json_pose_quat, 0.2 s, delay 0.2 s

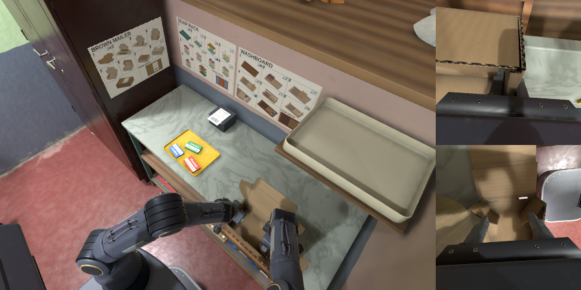R 516 -169 872, 1 0 -100, -100 0 -1, 76. L 543 16 818, 51 0 -86, -1 100 0, 16. Base. Camera 180 -199 1845, 44 41 -80, 69 -73 0
{"right": {"position": [0.516, -0.169, 0.872], "rotation": [0.002, -0.708, 0.706, -0.003], "gripper": 0.076}, "left": {"position": [0.543, 0.016, 0.818], "rotation": [0.265, -0.004, 0.964, 0.001], "gripper": 0.016}, "base": [0.000, 0.000, 0.000]}

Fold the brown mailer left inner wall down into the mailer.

{"right": {"position": [0.514, -0.170, 0.864], "rotation": [0.000, -0.708, 0.706, -0.003], "gripper": 0.077}, "left": {"position": [0.541, 0.016, 0.821], "rotation": [0.225, 0.000, 0.974, -0.002], "gripper": 0.000}}
